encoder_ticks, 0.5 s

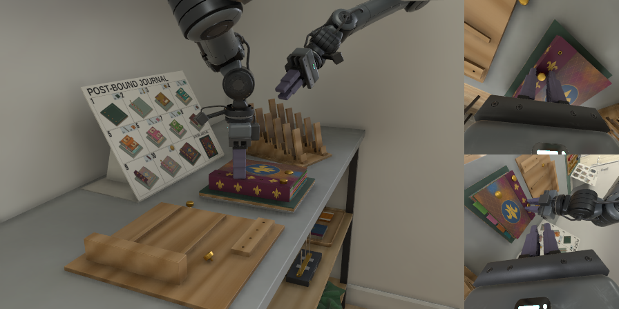R joints 5 75 -44 131 -22 0 133, 337 -145 1061, 30 79 -54, 16 52 84, 13. L joints 61 11 -96 82 -73 -27 4, 392 12 891, 0 0 -100, 43 -90 0, 24. Torso joints 661. Base. Camera 23 872 1220, 39 -87 -29, -91 -41 -1
2108,2899,1546,3534,1803,2052,3559,13,2739,2176,953,2985,1213,1744,2096,24,661,0,0,2048

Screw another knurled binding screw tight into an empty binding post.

2107,2899,1546,3533,1803,2052,3558,13,2741,2174,949,2985,1214,1743,2862,24,662,0,0,2048
